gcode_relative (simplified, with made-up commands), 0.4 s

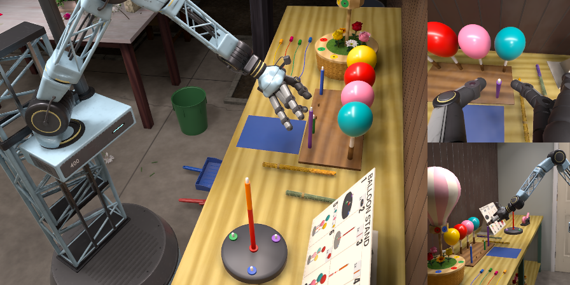R 709 531 1018, 76 24 -60, 31 -95 1, 52, tips 0 -39 175, 30 124 157, 0 36 178, -30 124 157. Base. Camera 1225 -536 1890, -50 56 -66, 81 58 -12

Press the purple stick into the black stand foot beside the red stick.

G91 G1 X10.2 Y2.2 Z-27.9 A0.0 B0.0 C0.0 S42.7
M100 (thumb) 0.0 3.8 0.0
M100 (middle) 0.0 -5.2 0.0
